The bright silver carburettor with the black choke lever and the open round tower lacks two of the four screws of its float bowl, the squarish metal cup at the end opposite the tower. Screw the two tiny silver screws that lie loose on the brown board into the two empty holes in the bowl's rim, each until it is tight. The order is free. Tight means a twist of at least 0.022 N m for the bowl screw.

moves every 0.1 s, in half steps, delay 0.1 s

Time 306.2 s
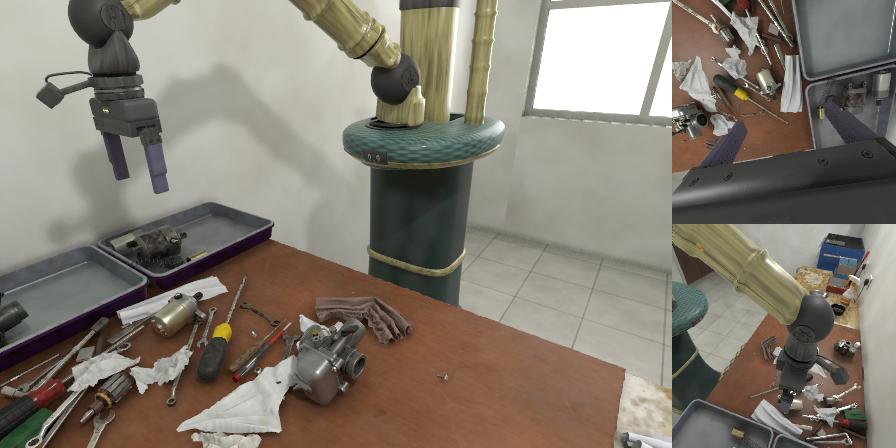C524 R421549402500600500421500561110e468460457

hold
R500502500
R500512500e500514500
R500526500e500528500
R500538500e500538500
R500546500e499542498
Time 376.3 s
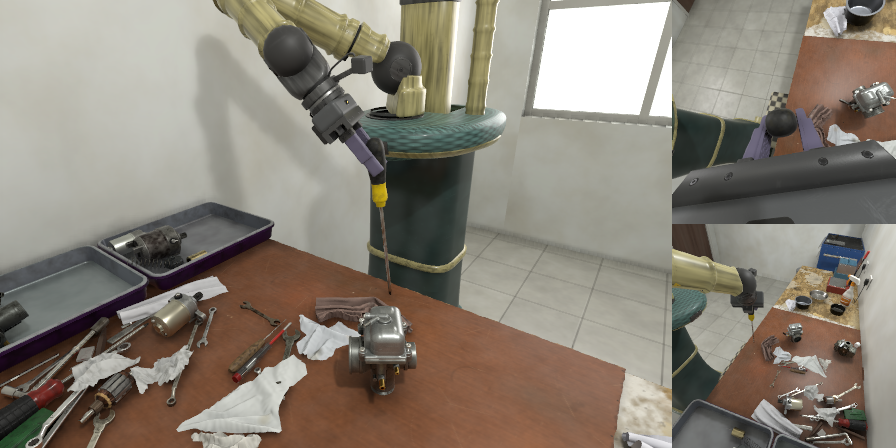C524 R517548412562577485476500403033e448468483

R500502500
R501502502
R501498502
R502498499
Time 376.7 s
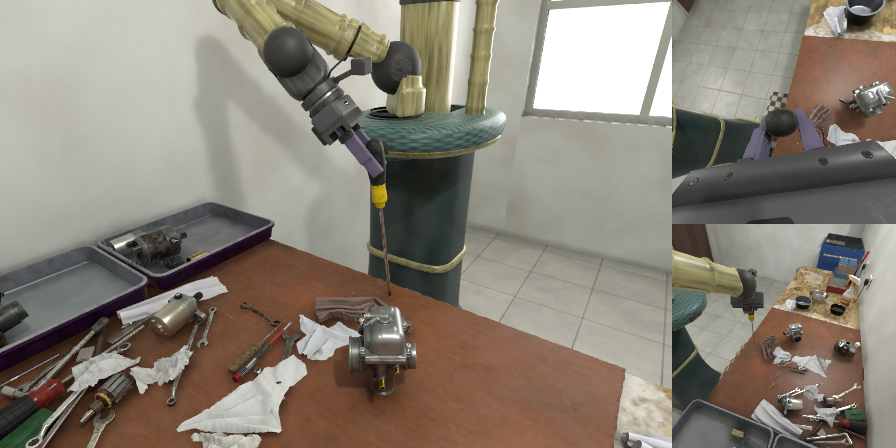C524 R517548412562577485476500403033e448469483

hold
hold
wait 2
R501500502
R501502502
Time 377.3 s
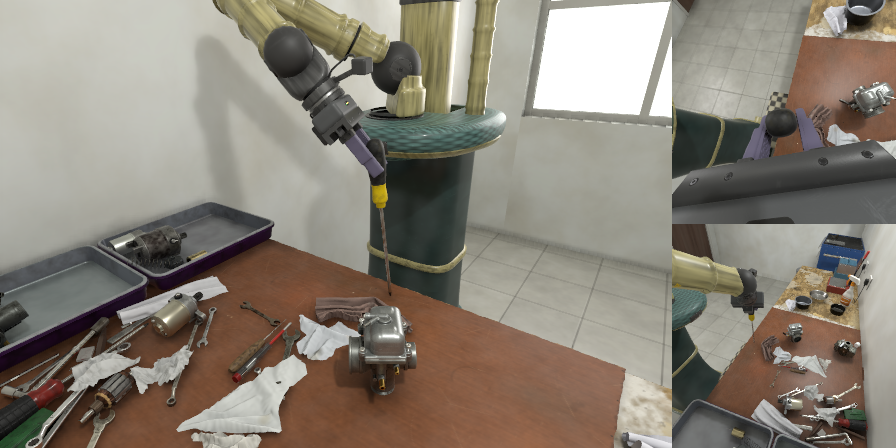C524 R517548412562577485476500403033e448469483

R500502500501500502500
R500502500502500504500
R500502500503500510500
R498504501503500516500
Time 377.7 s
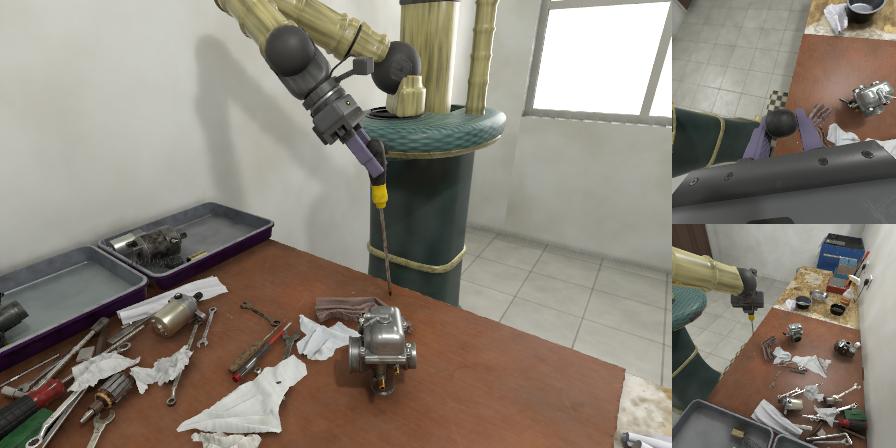C524 R517548412560579486476500403033e449468483

R500504500506500522500
R500504500507500523500
R501502502505500524500
R500502504505500524500
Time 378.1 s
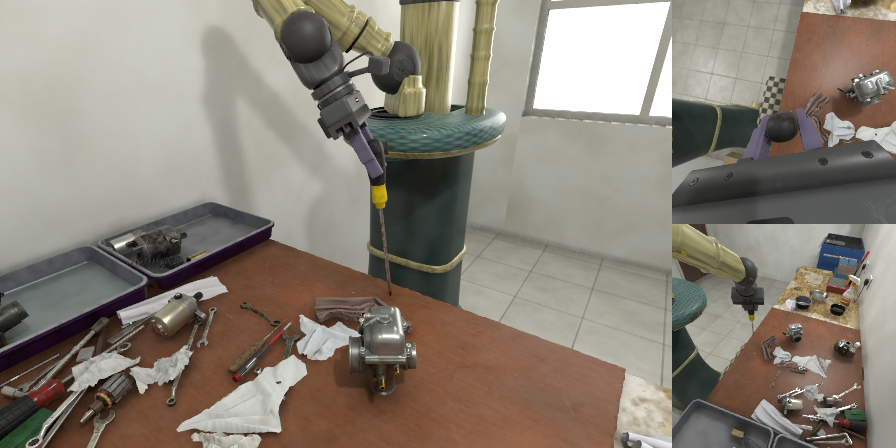C524 R516549412547588489476500403034e457457478

R498502501507500523500
R497502499507498523500
R498502501505498524500
R500502500505500524500
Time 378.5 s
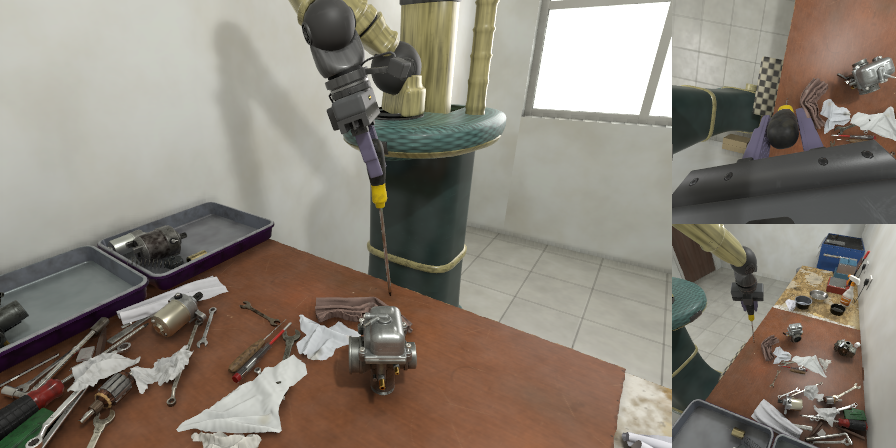C524 R516549412530595493477500403034e468446472

R497502499507500523500
R497502499507500523500
R498502501505500520500
R499500503501500511500
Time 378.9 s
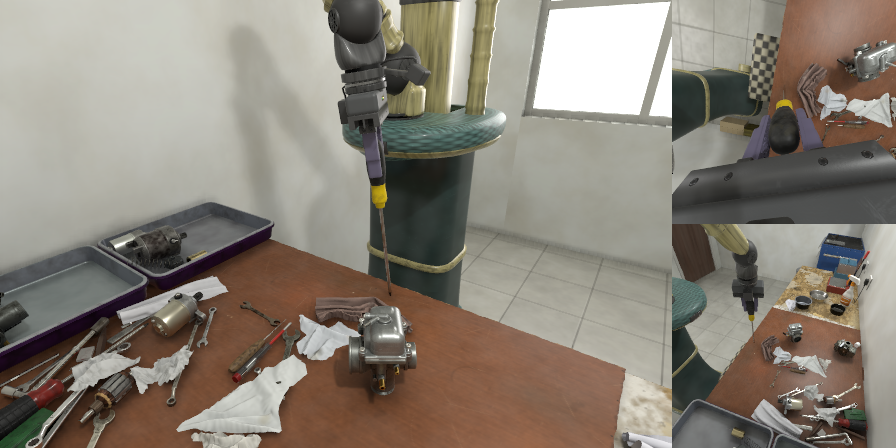C524 R515550412513599497477500403034e481438465

R498500501500500504500
hold
hold
hold
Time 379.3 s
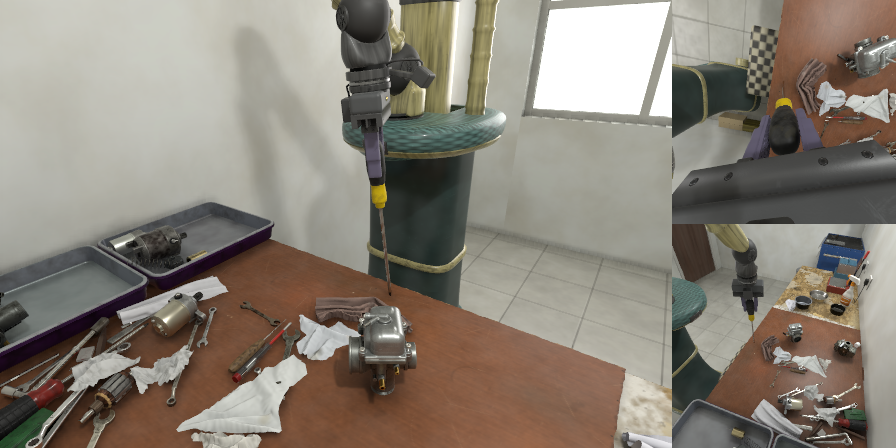C524 R515550412510600498477500403033e484436464

hold
hold
R500500500499500498500
hold
R501502502498500496500
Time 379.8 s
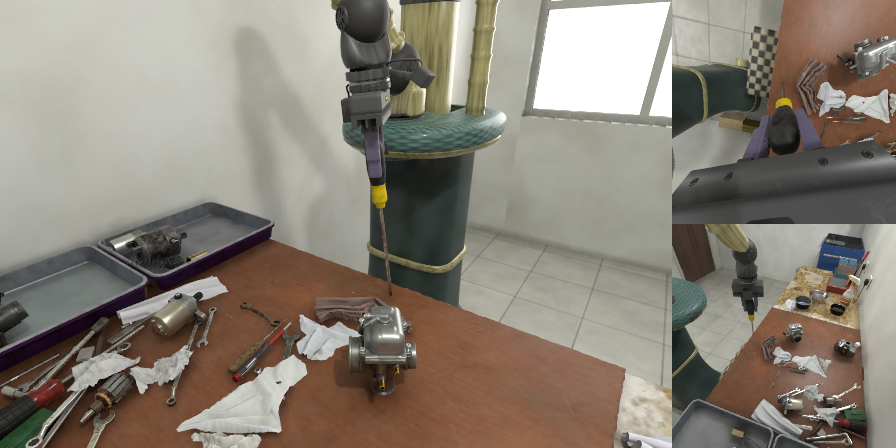C524 R515550412510599498477500403033e484437464

hold
R503502501499500498500
hold
R497502499
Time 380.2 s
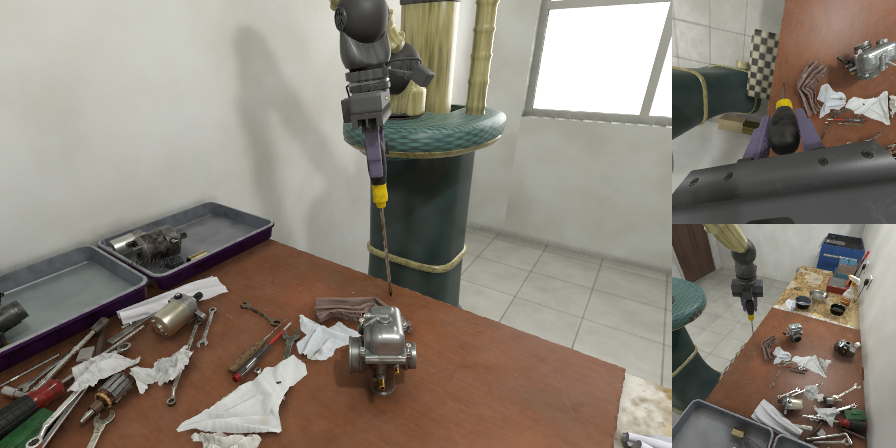C524 R516550412512599497477500403033e483437465

hold
R500502500500500500490
R500502500500500500490
R500502500500500500490
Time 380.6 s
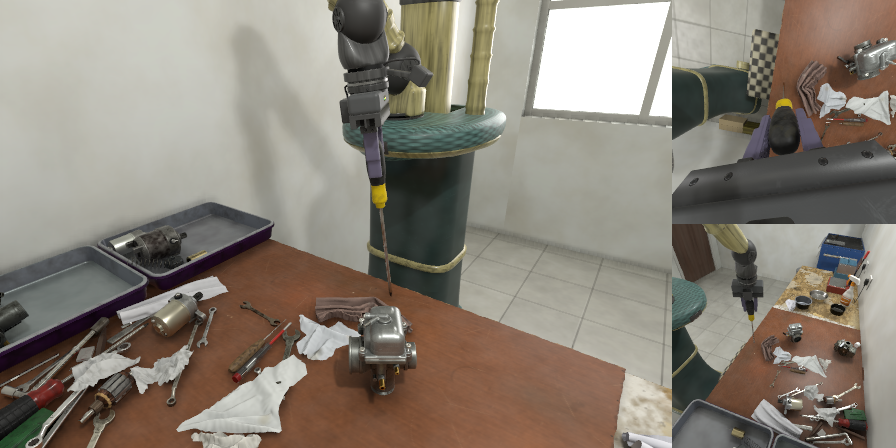C524 R515550412512599497477500403033e483437465

hold
hold
R502500499
hold
hold
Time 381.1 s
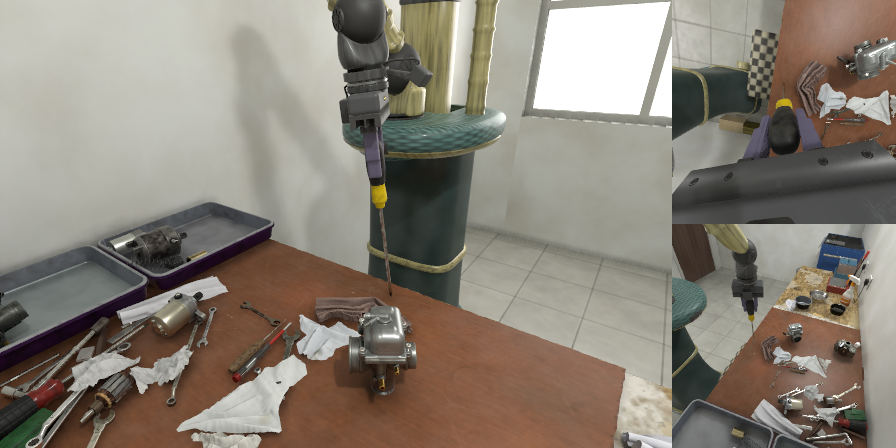C524 R515550412512599497477500403033e483437465

hold
R500478500
R500450500
R501424502
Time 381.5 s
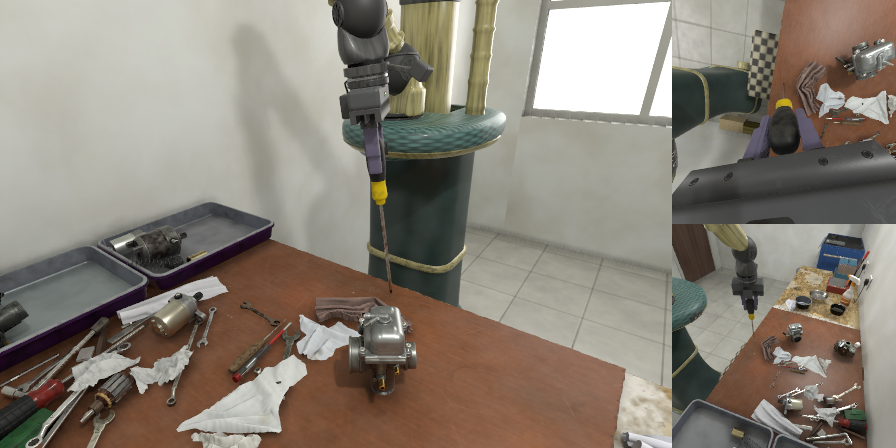C524 R515547412512599497477500403033e483436466

R500408500500502500500
R497406490503514501500
R497408479504526500500
R492428461506542499500
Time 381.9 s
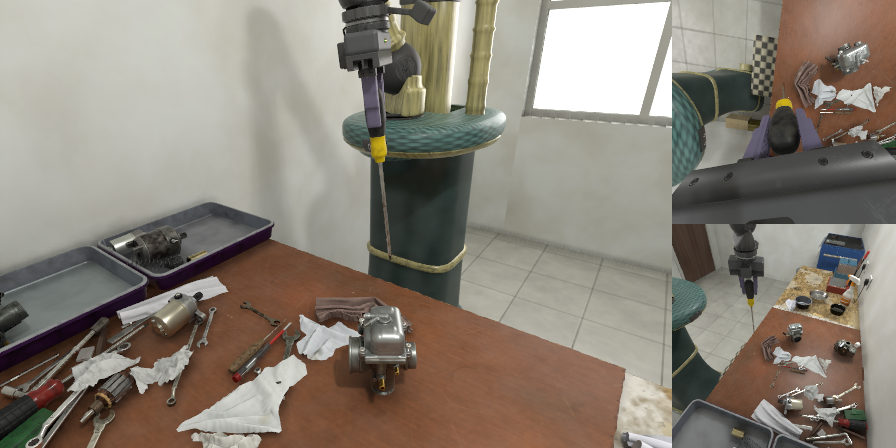C524 R515527411511599497469501405033e489430477

R488452448507556501500
R488474443507562501500
R489486445505562502500e510508455
R487492446505564502500e505512455
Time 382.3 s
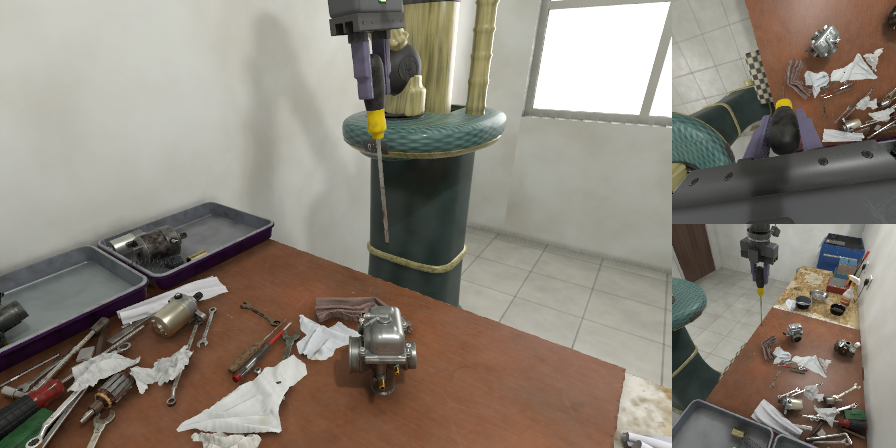C524 R513518400510599498433505426033e495427473

R486494447505562502500
R487492446505562502500
R487492446505564502500
R486494447505564502500
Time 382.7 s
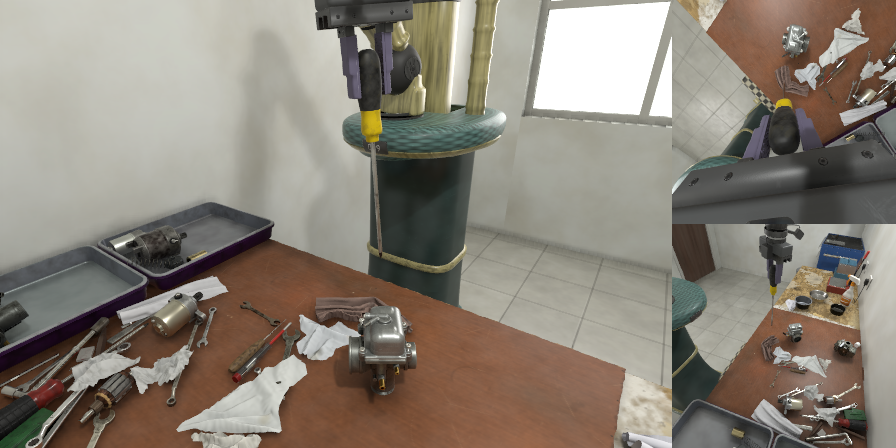C524 R510516388508600499406507465033e497430463

R485494445505564502500
R487494446504562503500
R487494446502562504500
R487494446504562503500
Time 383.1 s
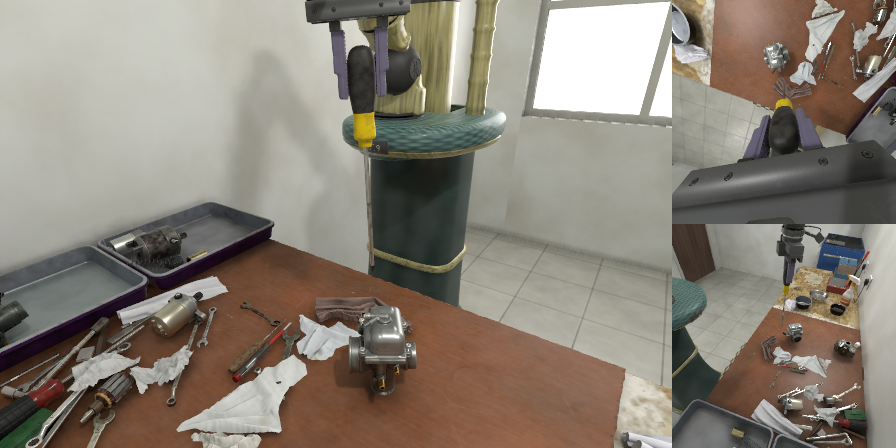C524 R507515375505600500401505514033e499434453

R487494451504560503500
R490496456501552502500
R492498466501542502500
R497502479501528502500
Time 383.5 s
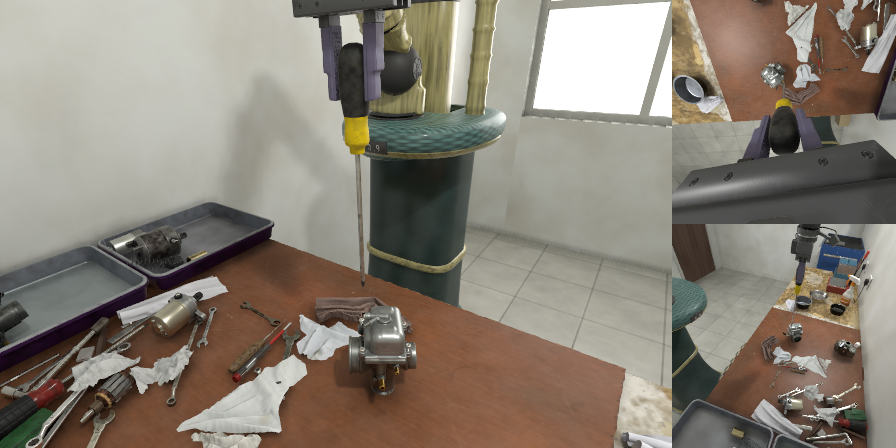C524 R504514365504600500415503553033e502439443

R497508488500514500500
R495506494500506500500
R495500498
hold
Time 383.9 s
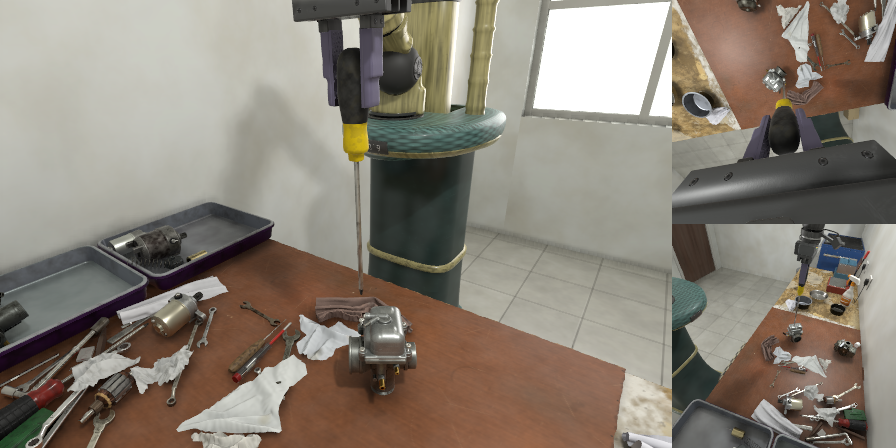C524 R503516362503600500421502562033e503442440

hold
hold
hold
R504498503
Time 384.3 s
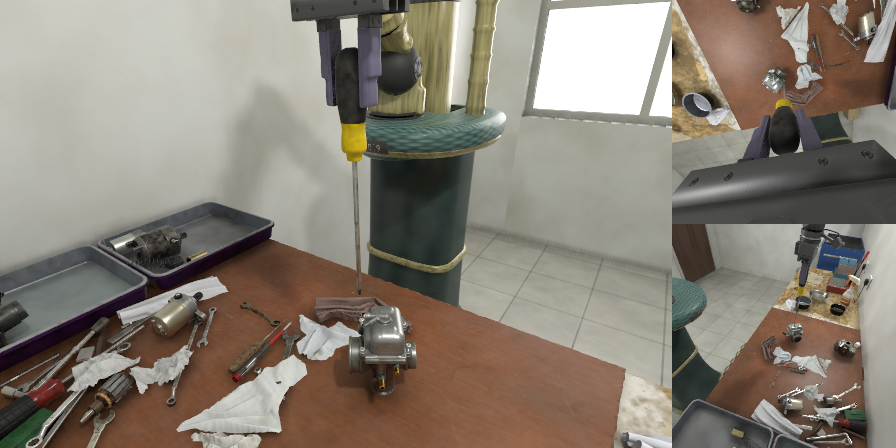C524 R503516362503600500421502562033e503442439

R505498502
hold
R503498501
hold
hold
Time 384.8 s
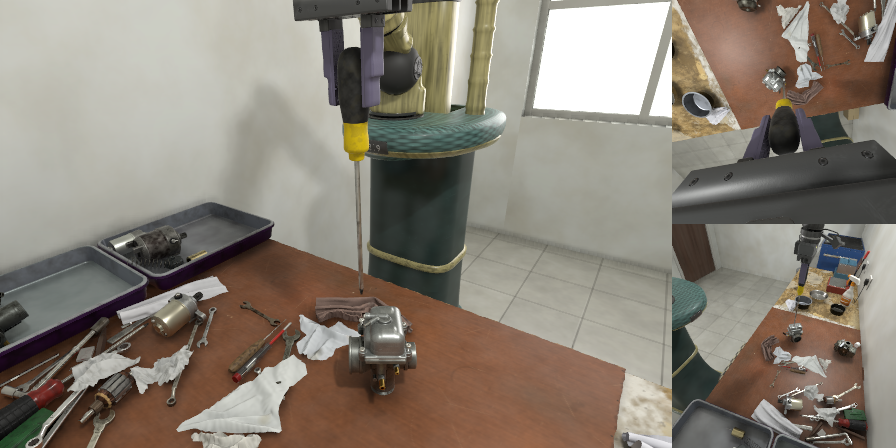C524 R504516363503600500421502562033e503442440

R500500500498478501500e487504502
R500502500498452501500
R500502504498428501500
R500504500497408499500
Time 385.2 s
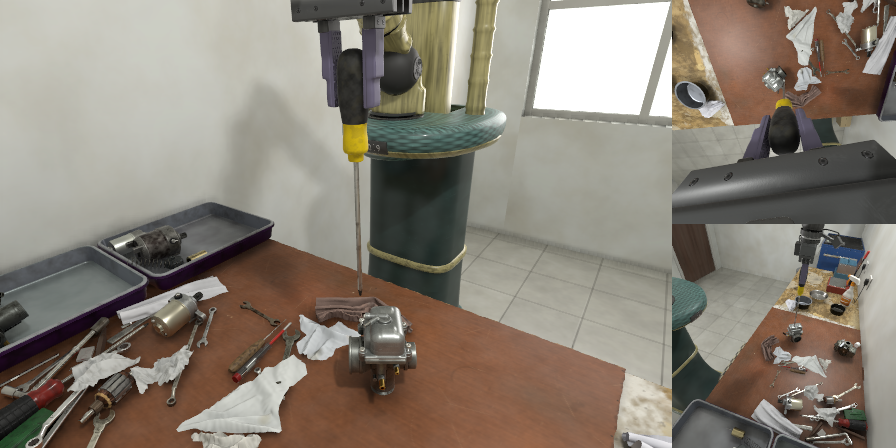C524 R504516362502600500414502552033e501442440

R503508496497398499500
R502506499498398501500
R503506501496396502500e470518499
R503506501496396502500
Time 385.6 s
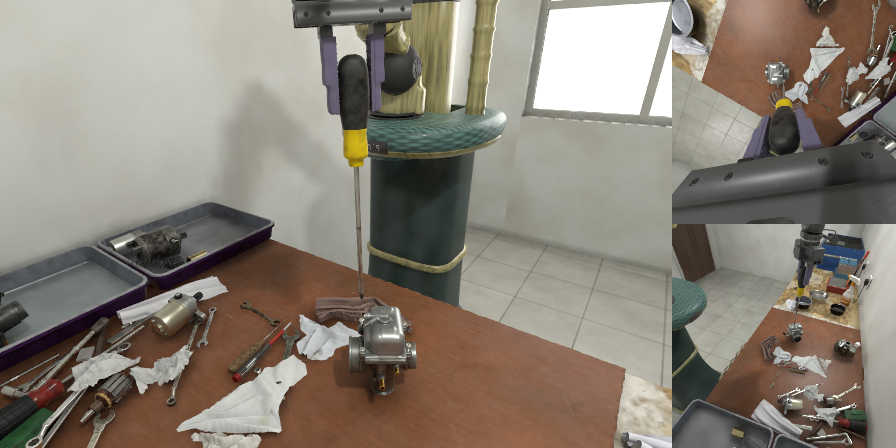C524 R504517362503600500403503475033e496445440

R500506500498398501500
R501504502498398501500
R501506502497396499500
R499506503497396499500e468526498
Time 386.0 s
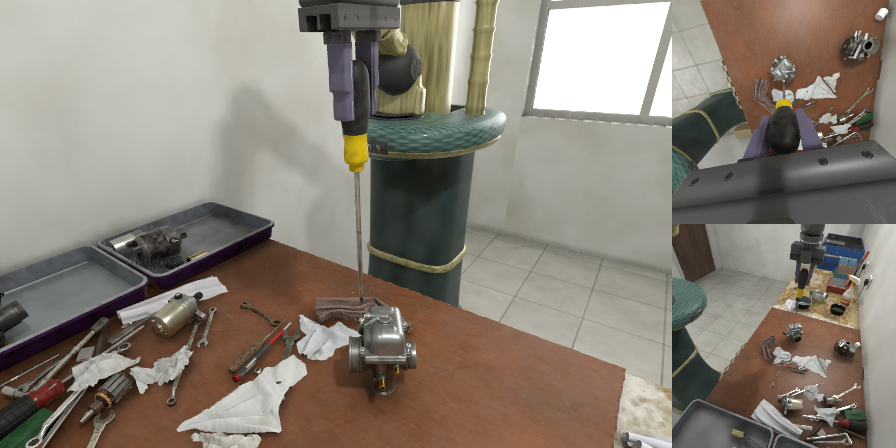C524 R504519362503600500441502419033e490449439

R498506501498398501500
R499506503496398502500
R504504505496398500500
R502504504497396499500e471528496
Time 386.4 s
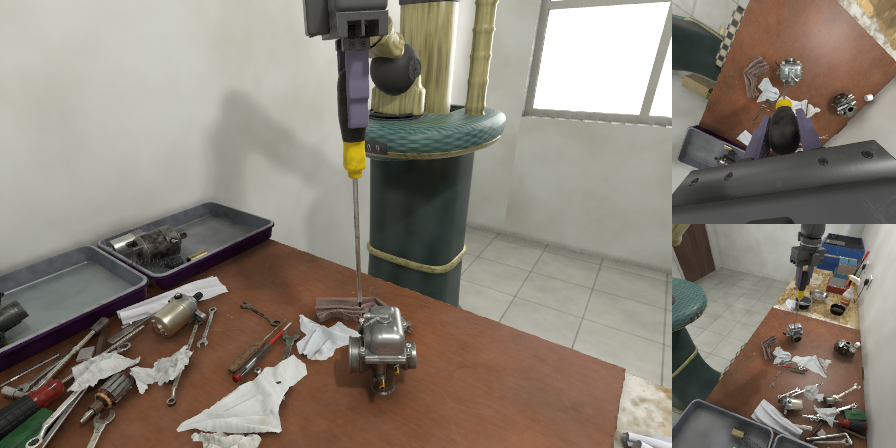C524 R504521362503600500525499403033e484454439

R498506501498396501500
R496508500498400501500
R497504504498418501500
R497502504497442499500e484520499
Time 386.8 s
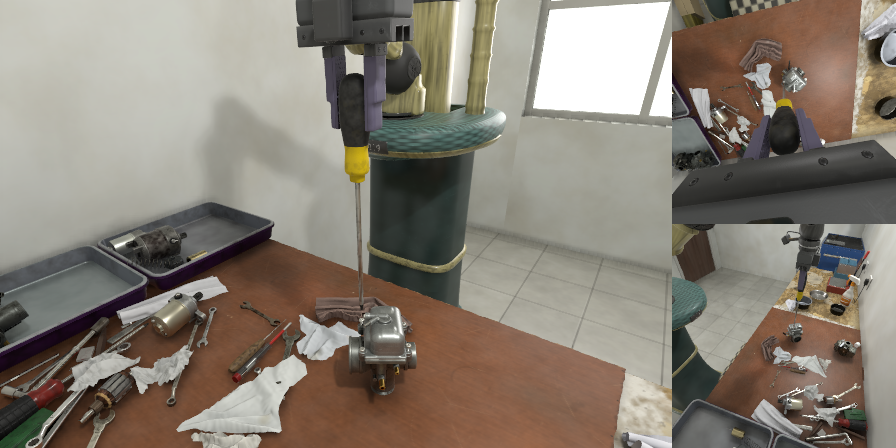C524 R504522363503600500586498449033e479460438

R498500501497470499500
R500500500500490500500
hold
R504498503
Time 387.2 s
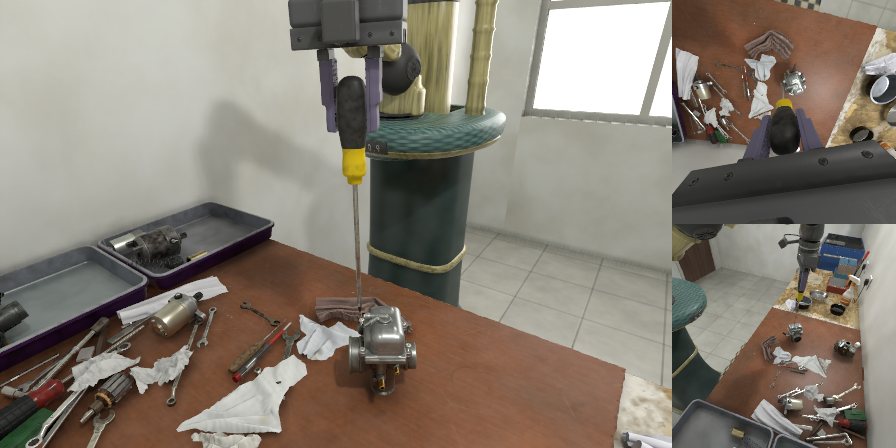C524 R504522363503600500597497475033e477462437

R503498501
R503504496
R506510495
R506512499
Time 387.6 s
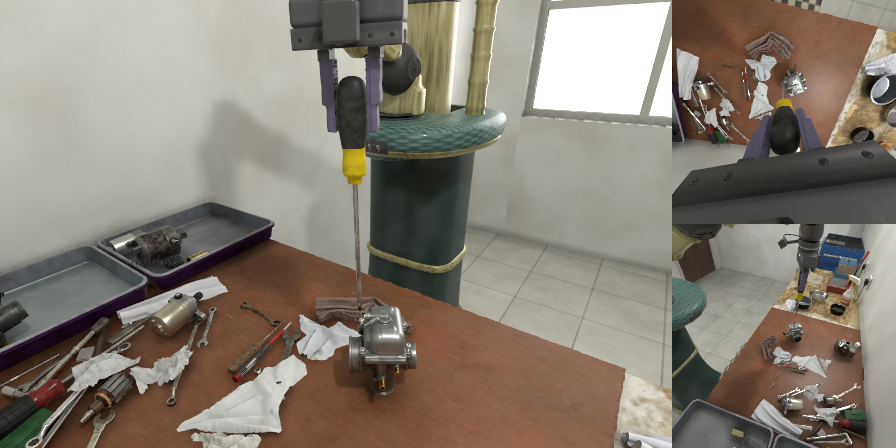C524 R504523363503600500597497475033e477463437

R503512501500504500500
R501508502500518500500
R501502502500536500500
R502500504500556500500
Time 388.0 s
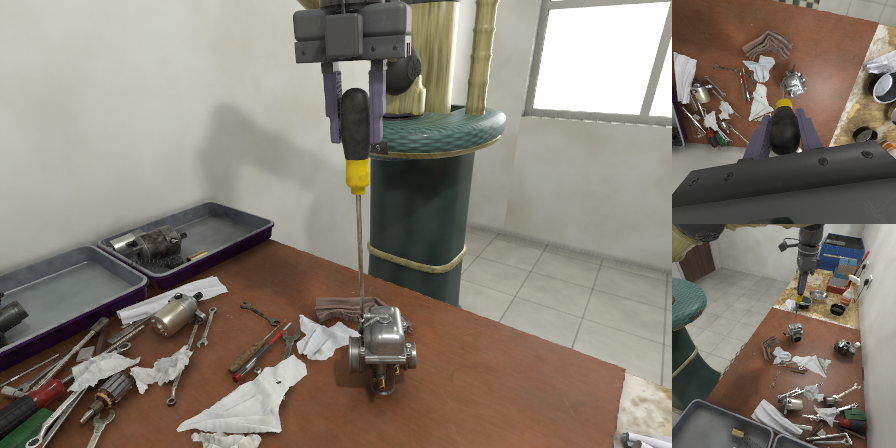C524 R505526363503600500595497469033e477463437

R500500500502568499500
R497500499502572499500
R497500499502572499500
R501500497503574501500
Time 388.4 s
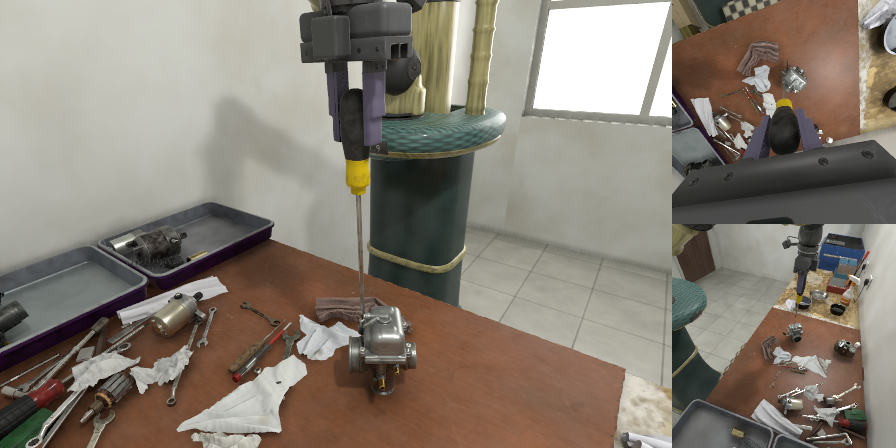C524 R505526363503600500570498428033e480459438

R501500497503574501500
R501500497503572501500
R505502502501572502500
R498500501502572499500
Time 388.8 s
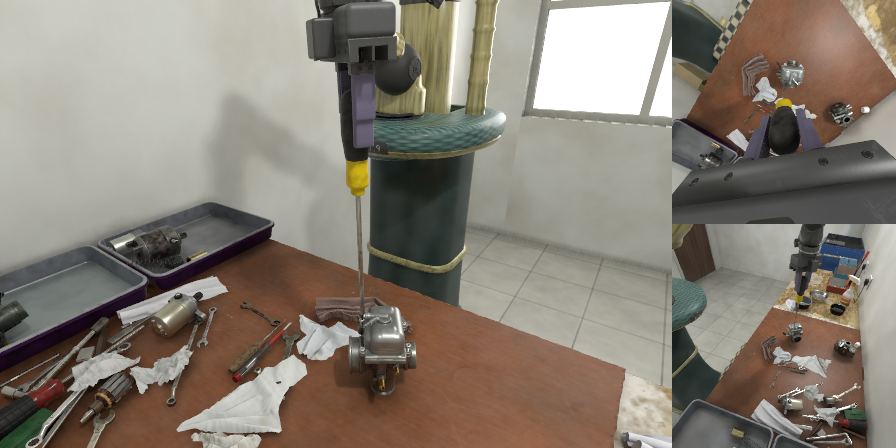C524 R505526362503600500521499402033e485455438

R494500496504574498500
R492502497504574498500
R501500502501574502500
R502500504501574502500
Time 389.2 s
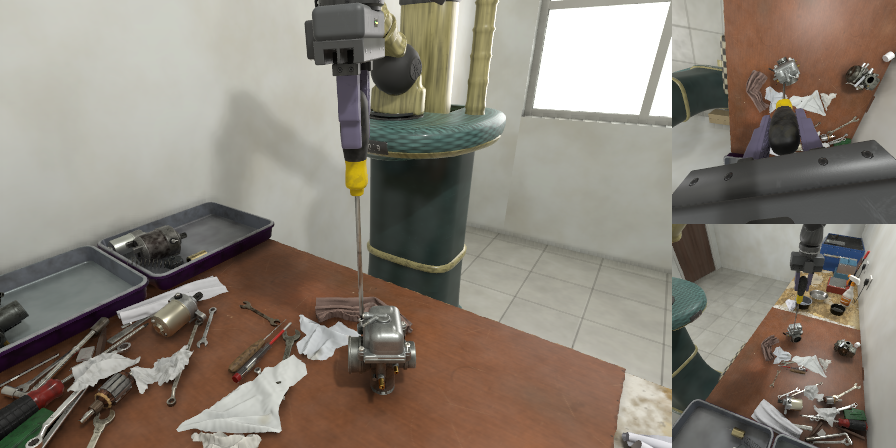C524 R504526362503600500466501406033e489452438

R496500502502572499500
R496500502502572499500
R503500501503574501500
R503500501503572501500
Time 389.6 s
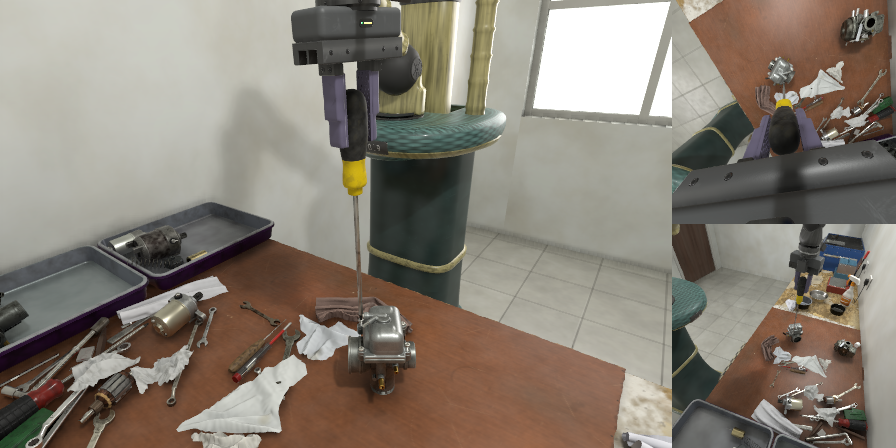C524 R504526362503600499421502439033e493448439

R504500498503572501500
R496502502504572498500
R500500504502572499500
R500500504502574499500
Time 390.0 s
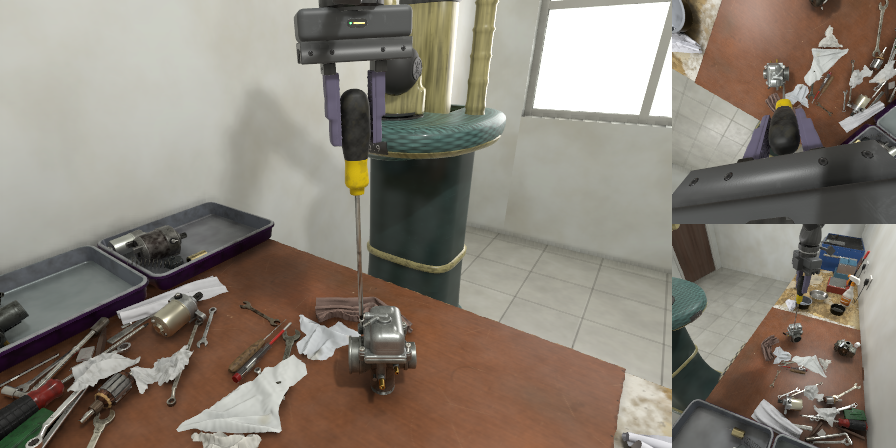C524 R504526362503600500401503490033e498445438

R502500504502574499500
R500500496504572500500
R503500496504572500500
R501500502502572499500
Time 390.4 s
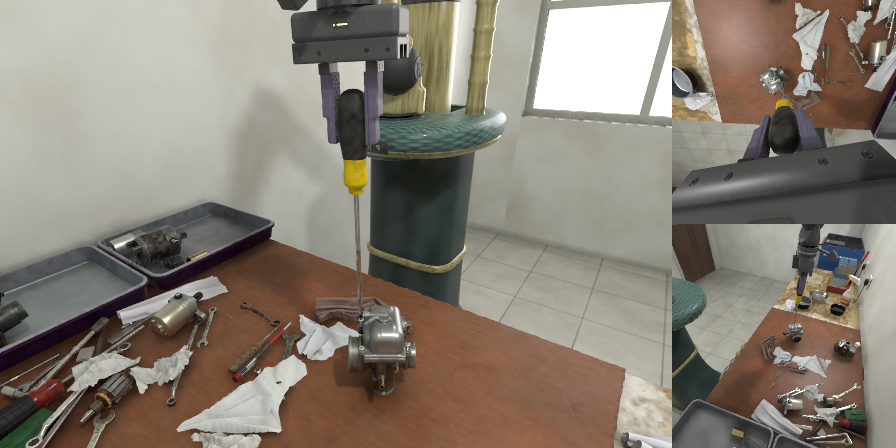C524 R504526363503600500410502544033e503444438

R501502502502574499500
R502500504502574499500
R502500504502572499500
R502500504502572499500
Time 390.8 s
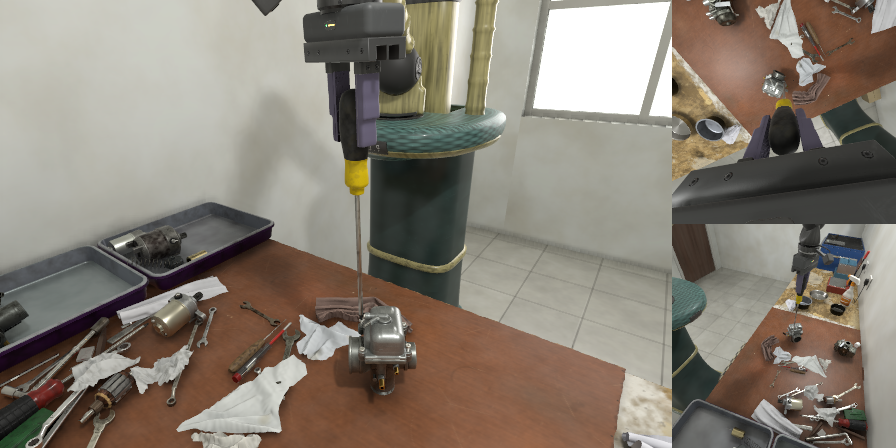C524 R504526363502600500448502585033e508442437

R500500500504572498500
R499500498504574498500
R501502502502574499500
R501500502502572499500
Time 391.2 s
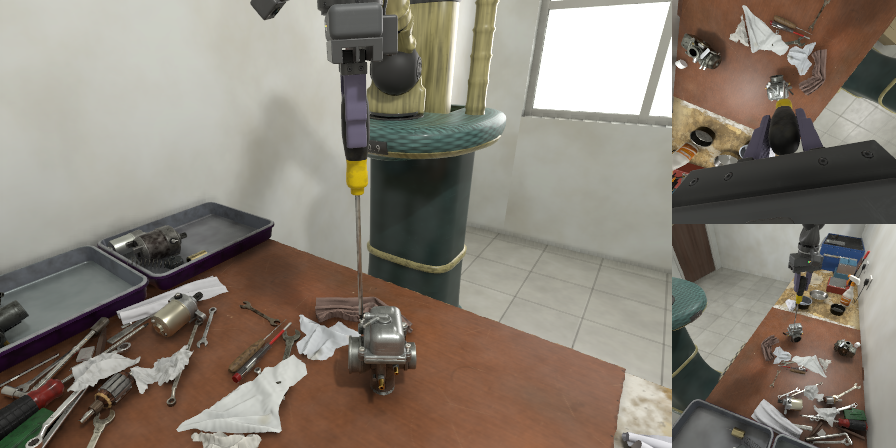C524 R504526363503600500501500600033e512441436

R501500502502574499500
R501500502502574499500
R504500498503572501500
R506500499503572501500
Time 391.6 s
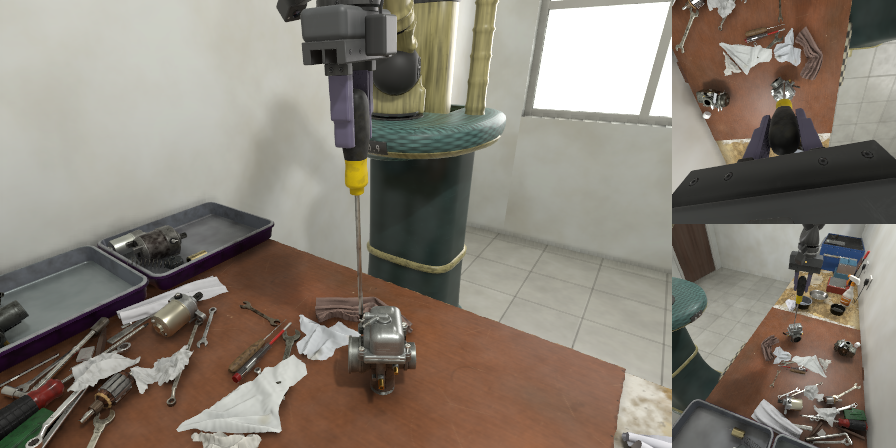C524 R504526363503600500554498584033e516440436

R504500498502574499500
R498500501501572497500
R496500502501574497500
R500500500502572499500
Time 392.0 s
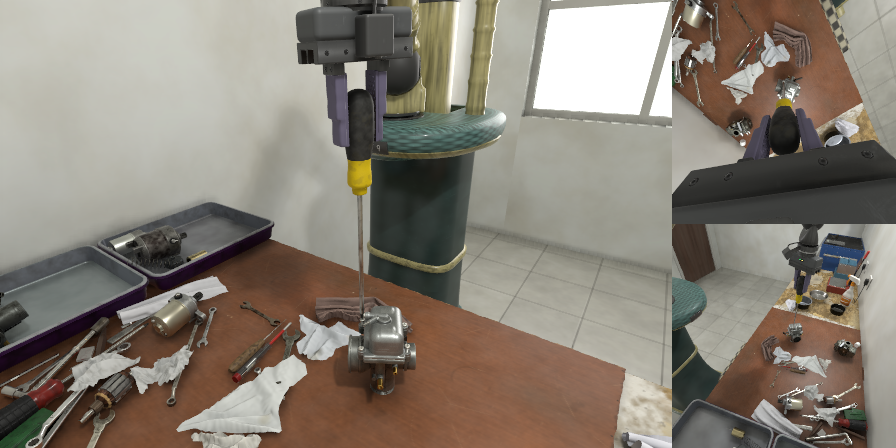C524 R505526363502600500590498543033e521441435

R503500496503568501500
R504500500501552502500
R501500502500526500500
R498500501
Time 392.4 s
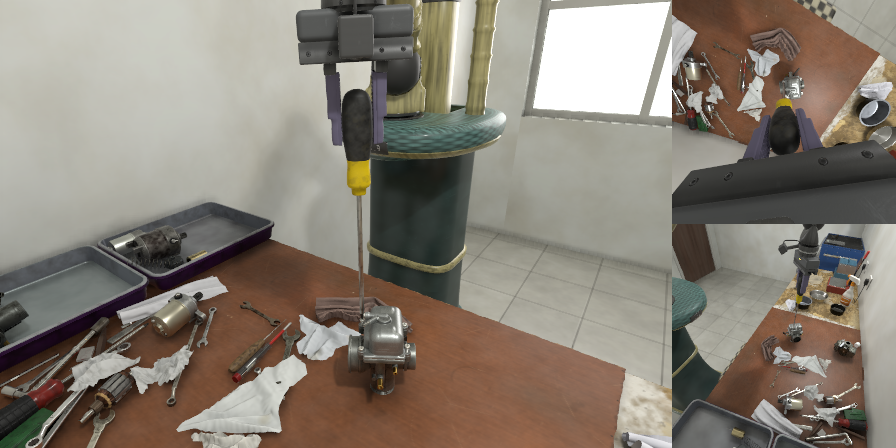C524 R505526363502600500600498495033e525441434

R499500498
R502500499500500500500
hold
R499498503497490499500
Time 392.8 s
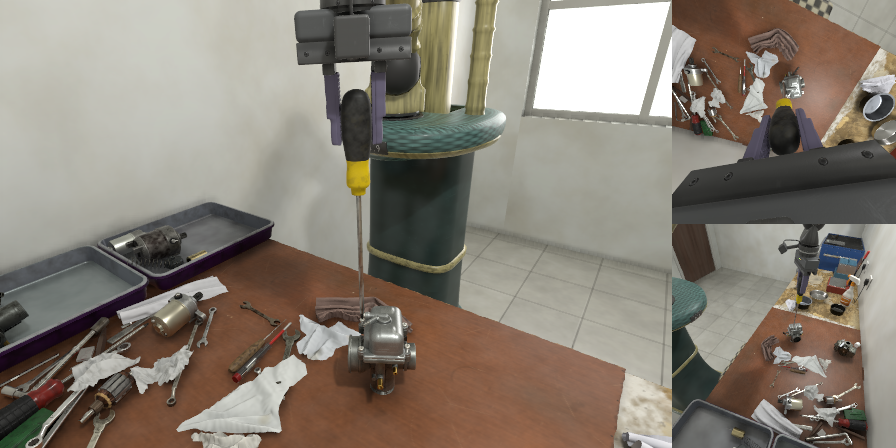C524 R505526363503600501600498492033e525441433

R499494503498466501500
R496490502498438501500
R499494498498410501500
R497496499497392499500
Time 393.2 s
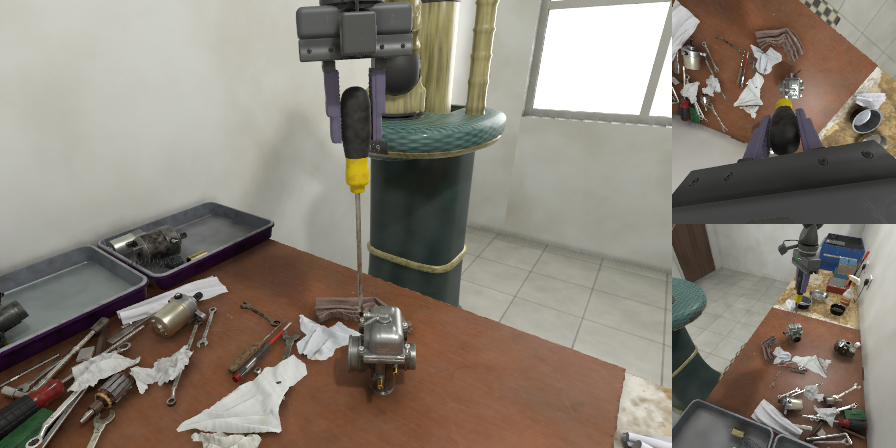C524 R504525363502600500599498517033e523441435

R497498499497386499500
R497498504496386500500
R499498503496386500500
R504498503496386502500e468502507
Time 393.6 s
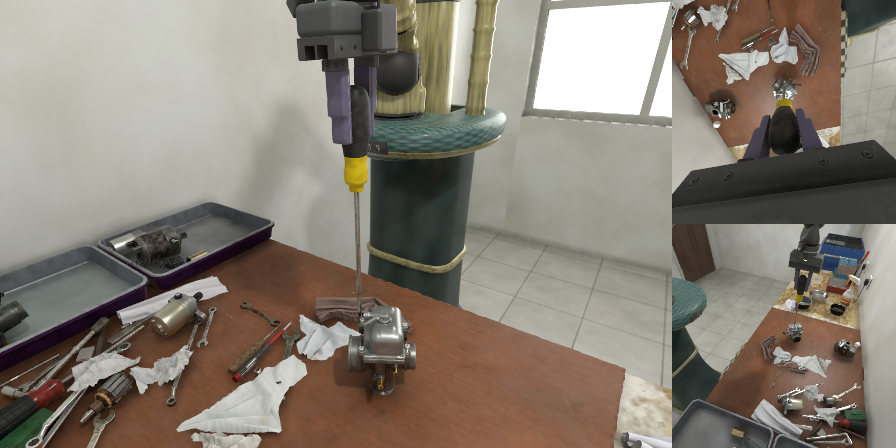C524 R504525363503600500552499585033e517440436

R499500498498386501500
R499500498498386501500
R500498504496386500500
R497498504496386500500
